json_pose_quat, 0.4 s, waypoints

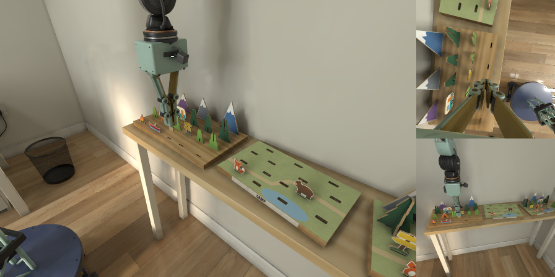R 591 349 861, 1 0 -100, -52 -86 -1, 3. Camera 844 -232 1184, -18 82 -54, 98 21 0
{"arm": {"position": [0.591, 0.349, 0.861], "rotation": [0.003, -0.964, 0.267, -0.004], "gripper": 0.003}}

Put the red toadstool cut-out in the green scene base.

{"arm": {"position": [0.746, 0.289, 0.881], "rotation": [-0.001, -0.957, 0.289, 0.001], "gripper": 0.000}}
